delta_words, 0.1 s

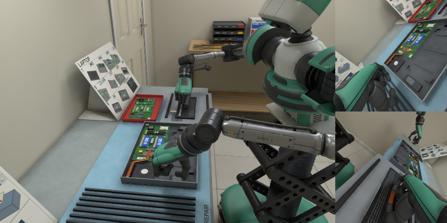R 80 505 998, -1 100 0, -15 0 -99, 21, tips 16 21 106, 17 72 107, 6 44 67, -9 40 60, -21 39 54. L 1 454 486, 1 100 0, 89 -1 -46, 11, tips 18 -29 106, 17 -66 108, 7 -43 75, -10 -40 66, -22 -39 59. Base. Camera 1330, -1 47 88, 100 2 0

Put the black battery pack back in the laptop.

R up 12 tipaway 0 close 15t501514496i502487496m500500497r500500499l500501498 L right 0 close 1t500500500i500500500m500500499r500500500l500500500 B500500500
